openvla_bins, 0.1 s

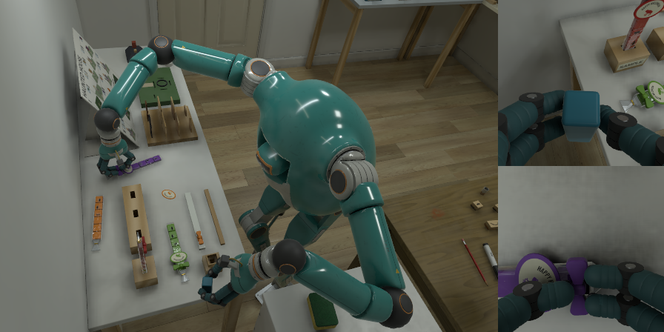R -450 17 1307, -11 66 74, -83 35 -44, 7, tips 0 -14 129, 12 11 131, -12 10 130. L -98 285 906, -77 41 48, 3 -74 67, 17, tips 0 17 145, 12 -17 146, -12 -17 146. Base. Camera 1040, 11 -67 -74

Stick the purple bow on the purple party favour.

128 128 127 127 129 127 0 128 128 128 128 128 128 128 128 128 128 128 128 128 128 128 6 128 128 128 128 128 128 128 128 128 128 128 128
